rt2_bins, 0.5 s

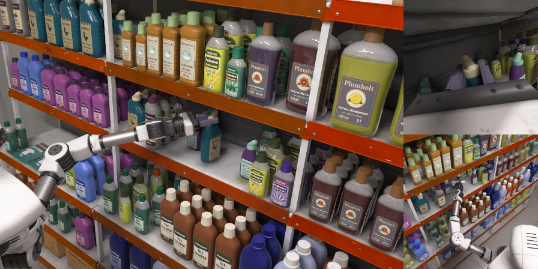R 966 -173 1253, 79 -60 16, -60 -80 -2, 37. Base. Camera -140 -950 1829, 72 54 -43, 62 -79 4

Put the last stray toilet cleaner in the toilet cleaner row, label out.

0 113 128 128 127 128 85 179 128 128 128
